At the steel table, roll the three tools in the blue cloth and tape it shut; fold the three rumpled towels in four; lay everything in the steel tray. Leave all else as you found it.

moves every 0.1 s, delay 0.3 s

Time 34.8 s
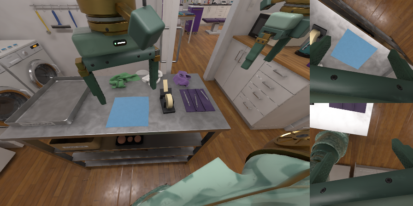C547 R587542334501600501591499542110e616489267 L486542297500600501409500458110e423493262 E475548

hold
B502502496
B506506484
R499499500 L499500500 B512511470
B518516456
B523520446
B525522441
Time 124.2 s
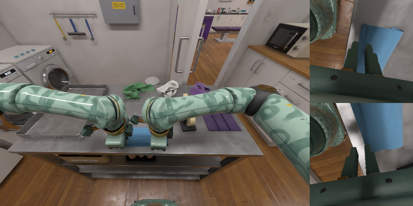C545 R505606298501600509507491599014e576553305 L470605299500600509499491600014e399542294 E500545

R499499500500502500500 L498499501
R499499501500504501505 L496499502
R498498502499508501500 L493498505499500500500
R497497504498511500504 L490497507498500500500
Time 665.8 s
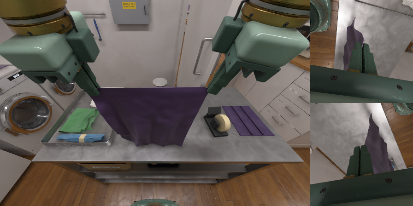C545 R533536296494598520469517407001e606502281 L467538296500598520500480598002e398486265 E500545

R501511481497500500500 L499512482498500500500e496510510
R501518487497500500500e502503502 L499517486497500500500e497513515
R500524494497500500500e502513515 L500523492496500501500e499514518
R501526498497500500500 L500526498496500501500
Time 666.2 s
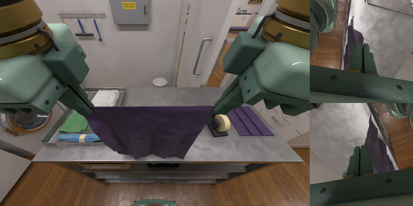C545 R533539285494598518469516406001e608488266 L467540284500598518500482598002e396485262 E500545

R501526501497499500500 L500526502497500500500
R500524506498499500500 L499525505498500500500
R500521513498500500500 L499522512498500500500
R500519518 L500520518498500500500
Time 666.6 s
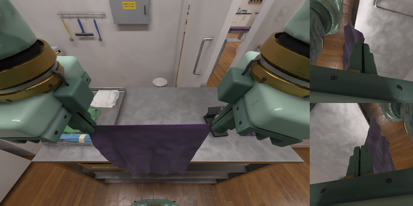C545 R533548280494599514469511406001e609491269 L467550280499599514499486599002e396491268 E500545

R500518522499500500500 L500518522498500500500
R500517523499500500500 L499517524
R500516524499500500500 L499517525
R500515525 L500516525500500500500
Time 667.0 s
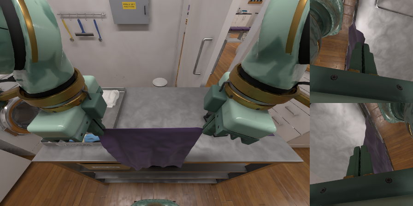C545 R533558286494599511469508405001e609498276 L467560285500599511499489599002e396497275 E500545

R500514526e497511510 L500515525
R500513527 L500514526
R500513527 L500513527
R500513527 L500513527
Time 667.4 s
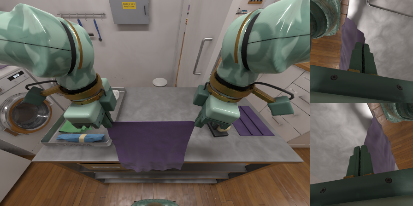C545 R533565296494599509469507405001e608505282 L467567296500600509499491600002e396504281 E500545

R500513527 L500513527501500500500
R500512528502500500500 L500513527
R499511528 L500512528502500500500
R499509528503500500500 L500510529503500500500
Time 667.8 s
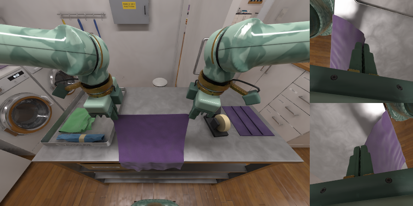C545 R533571308494599509469506405001e606510286 L467573307500600509499491600002e398510286 E500545

R500507529503500500500e495508507 L500507529503500500500
R500505530504500500500e493506507 L500506530503500500500
R500504531504500500500e492505507 L500505530504500500500
R500504531504500500500 L500504531505500500500
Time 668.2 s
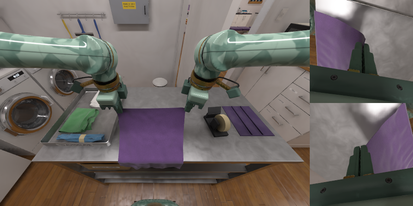C545 R533576320494599511469509405001e604515290 L467578319500599511499489599002e400515290 E500545

R499503531505500500500 L500503531505500500500
R499502531505500500500 L500503530505501500500
R500502531505500500500 L500503530505501500500
R500502531506500500500 L500502531505500500500
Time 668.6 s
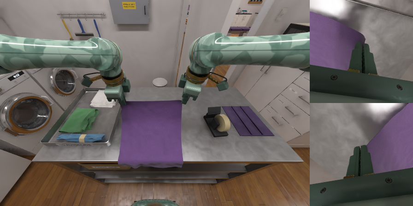C545 R533579333494599515469513406001e601518293 L466581333499599516499484599002e403519293 E500545

R499500531506500500500 L501501532506500500500
R499500531506500501500 L501500532507500500500
R500499532507500501500 L500500531507500500500
R500499531507500500500e489503506 L500500530506500500500
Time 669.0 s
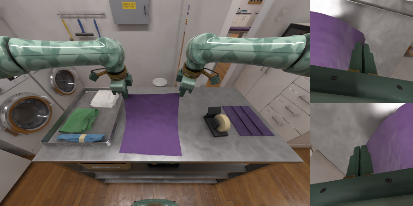C545 R533580347495597522469519407001e597522296 L466582346499598522500478598002e406523296 E500545

R499499528507500500500 L500500528506500499500
R499499523506500500500 L500500523505500499500
R500499515 L500500515504500500500
R500499509502501500500 L501499509
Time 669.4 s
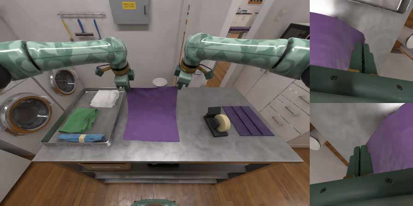C545 R532580360494595530469527409001e593524299 L466582360499595530500470595002e410526299 E500545

hold
R500499500501500500500 L499499501501500500500
hold
hold
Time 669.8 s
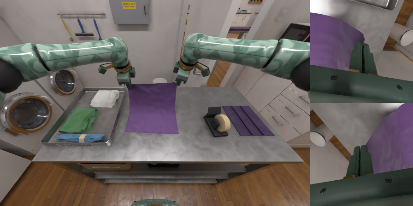C545 R532580368494594535468531411001e590526301 L466582367500594535500465594002e413528300 E500545

hold
hold
hold
hold
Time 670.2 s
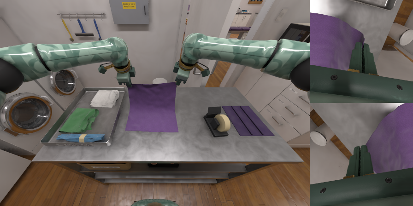C545 R532580368494593536468532411001e590526301 L466582367500594535500465594002e413528300 E500545

hold
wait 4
L500500498
R500500497 L500500496
R500500493 L500500494
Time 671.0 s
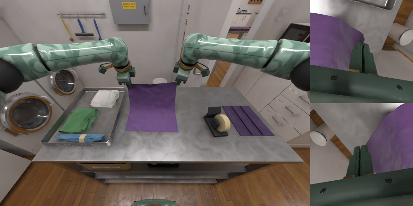C545 R532580368494593536468532411001e590526301 L466582368500594535500465594002e413528300 E500545

R501500488499499500500 L501500489499500500500
R501500483498499499500 L501500485498500500500
R501501479497499499500 L500501481497500500500
R501502476497498499500 L500502478497500500500e494492496
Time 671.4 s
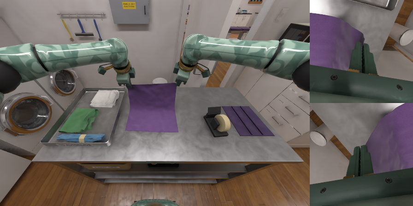C545 R532580366494593536468532411001e591526300 L466582366500594535500465594002e412528300 E500545

R501503475497498499500 L501502477498500500500e494493496
R502503475 L501502478498500500500
R501503476 L500504479
R500504477 L500504479500500500500
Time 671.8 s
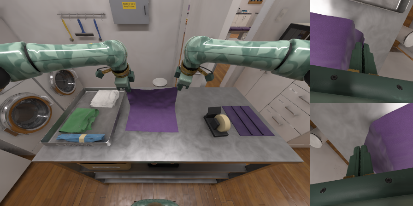C545 R533581357495595532471529409001e595525298 L467583357500595532499468595002e409526298 E500545

R500505477 L500504479501500500500
R501506477500499500500 L500505479501500500500
R501507478501499500500 L500506480501500500500
R500509478502500500500 L500507481502500500500
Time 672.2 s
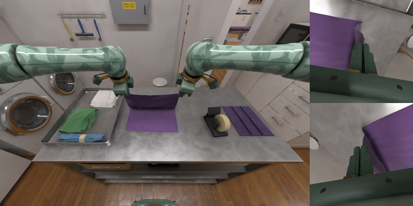C545 R533583347495595531471529409001e599524296 L467585348500595531499469595002e405525296 E500545

R500511479502501500500 L500510482502500500500
R500512481502500500500e505500497 L499511483502500500500
R500512485502500500500e504501498 L500511486502500500500
R500511487502500500500 L500511488502500500500
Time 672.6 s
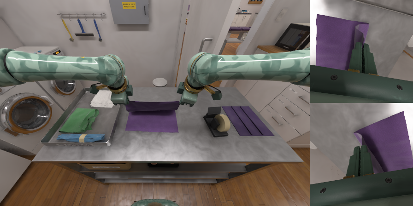C545 R533587337495594534472531409001e603525294 L467588339500594534499466594002e402525294 E500545

R501508491 L500508492502500500500
R501505494501500500500 L500504495
R500502497 L500501497
hold
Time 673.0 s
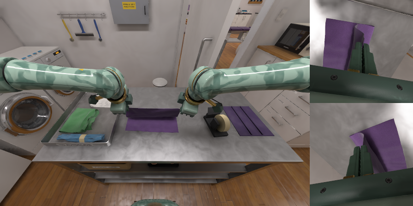C545 R533592331494593537472534410001e605526293 L467594334500593537500463593002e400527294 E500545

hold
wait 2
R500501498 L500501498501500500500
R500503495501500499500 L500503495502500500500
R500507491503500499500 L499506490503500500500
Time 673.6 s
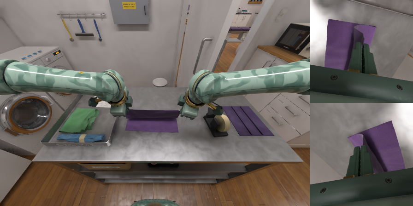C545 R533593330494592538471535411001e605526293 L467594333500593538500462593002e400528293 E500545

R500510488504501500500 L499509487503500500500
R500513486504501500500 L499512485504500500500
R499516486504500500500 L500514484504500500500
R499518486504500500500 L499516485504500500500
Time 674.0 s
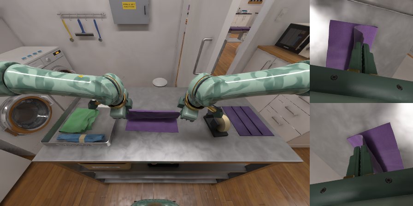C545 R533595328495592540472537411001e605527293 L467596331500592540499460592002e399528293 E500545

R499519487504500500500 L499516486504500500500
R499519489503500500500 L499517487504500500500
R500518490503500500500 L500516490503500500500
R500517492503500500500 L500516492502500500500
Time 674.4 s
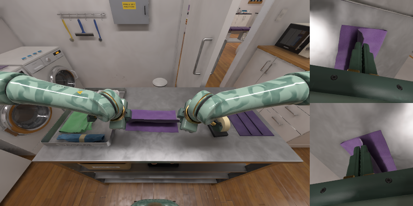C545 R533602322495589545471542414001e605532294 L467602325500589545499455589002e398532293 E500545

R499517493502500500500 L500516493502500500500
R499515495 L499513494502500500500
R500513496501500500500 L499511495
R500508497502500500500 L500507496501500500500
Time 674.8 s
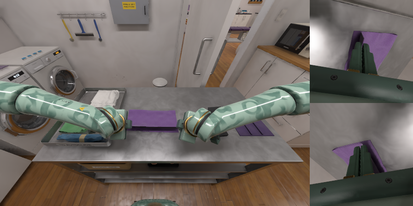C545 R533610318495587550471546416001e604538295 L466610320500587549499451587002e399538294 E500545

R500505498 L500504498
hold
hold
L500500500
